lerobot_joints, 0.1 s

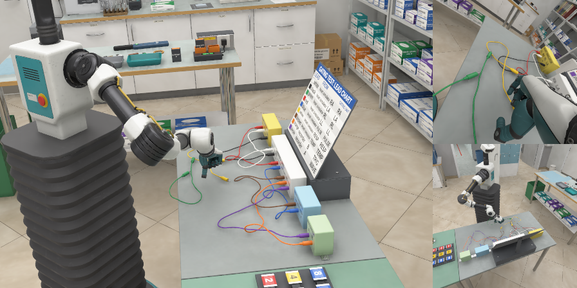R joints -37 60 120 45 -34 6, 308 -356 42, -1 4 -100, 92 39 0, 34, tips 15 13 109, 15 81 110, 7 44 74, -10 41 66, -22 39 60. Torso joints 451. Base. Camera -957 -1407 969, 70 56 -44, 60 -80 -6
{"j1.pos": -37.5, "j2.pos": 60.5, "j3.pos": 120.2, "j4.pos": 45.1, "j5.pos": -33.7, "j6.pos": 6.5, "grip.pos": 35, "thumb_x.pos": 15.3, "thumb_y.pos": 13.5, "thumb_z.pos": 109.1, "index_x.pos": 15.3, "index_y.pos": 80.5, "index_z.pos": 110.2, "middle_x.pos": 6.6, "middle_y.pos": 43.8, "middle_z.pos": 73.9, "ring_x.pos": -9.9, "ring_y.pos": 40.5, "ring_z.pos": 65.6, "little_x.pos": -21.5, "little_y.pos": 39.3, "little_z.pos": 59.6, "t1.pos": 450.8, "forward.pos": 0.0, "left.pos": 0.0, "turn_left.pos": 0.0}

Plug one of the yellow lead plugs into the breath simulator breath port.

{"j1.pos": -40.3, "j2.pos": 65.3, "j3.pos": 121.5, "j4.pos": 42.0, "j5.pos": -30.8, "j6.pos": 13.0, "grip.pos": 36, "thumb_x.pos": 15.2, "thumb_y.pos": 13.3, "thumb_z.pos": 109.0, "index_x.pos": 15.2, "index_y.pos": 81.0, "index_z.pos": 109.9, "middle_x.pos": 6.6, "middle_y.pos": 43.8, "middle_z.pos": 74.0, "ring_x.pos": -10.0, "ring_y.pos": 40.6, "ring_z.pos": 65.8, "little_x.pos": -21.3, "little_y.pos": 39.3, "little_z.pos": 59.6, "t1.pos": 450.7, "forward.pos": 0.0, "left.pos": -0.2, "turn_left.pos": 0.0}
